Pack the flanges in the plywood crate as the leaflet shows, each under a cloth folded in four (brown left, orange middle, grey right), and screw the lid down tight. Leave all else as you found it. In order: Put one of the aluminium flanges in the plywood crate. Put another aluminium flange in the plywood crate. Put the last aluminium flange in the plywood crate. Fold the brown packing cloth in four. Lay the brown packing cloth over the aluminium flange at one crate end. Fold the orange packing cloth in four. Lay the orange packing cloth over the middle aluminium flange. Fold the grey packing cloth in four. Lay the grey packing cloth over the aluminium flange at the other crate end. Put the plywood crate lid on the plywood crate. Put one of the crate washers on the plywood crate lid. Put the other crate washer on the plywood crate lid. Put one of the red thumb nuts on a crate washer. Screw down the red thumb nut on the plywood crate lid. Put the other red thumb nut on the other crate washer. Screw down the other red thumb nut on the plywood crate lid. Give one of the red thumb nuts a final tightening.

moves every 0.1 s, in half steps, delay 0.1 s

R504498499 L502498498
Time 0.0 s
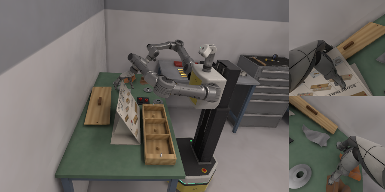C530 R506676660500600500401500489104t509490633i525612635m507613635r489613631e597619720 L474663554500600500599500511104t509510633i525388635m507387635r489387631e538618478

E510501
E535504
E569508
E600512
E618514
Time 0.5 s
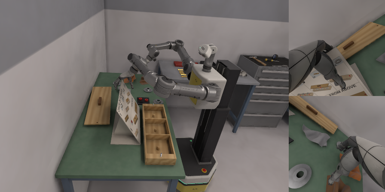C530 R506676660500600500401500489104t509490633i525612635m507613635r489613631e597619720 L474663554500600500599500511104t509510633i525388635m507387635r489387631e538618478

L504498498 E619514
E602511
E569508
hold
hold
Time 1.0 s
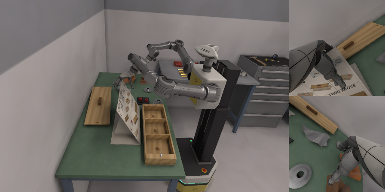C530 R506676660500600500401500489104t509490633i525612635m507613635r489613631e597619720 L474662554500600500599500511104t509510633i525388635m507387635r489387631e538618478

hold
hold
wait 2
L501488498
L501474498
L503458499
